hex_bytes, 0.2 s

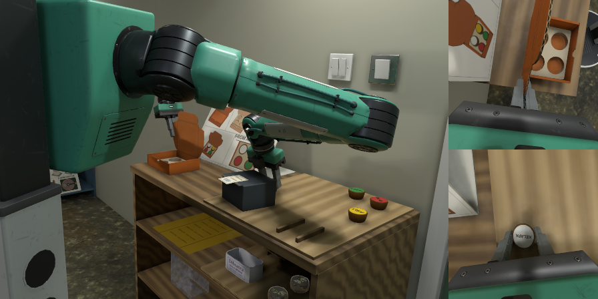R 159 376 1113, 27 93 26, 69 0 -72, 42. L -194 310 1483, 25 91 -32, -78 -1 -62, 2. Base. Camera 1216, 1 24 97, 100 -3 0

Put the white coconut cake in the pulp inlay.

80D7F77D5800800800A3F800800800800800800F47800800800
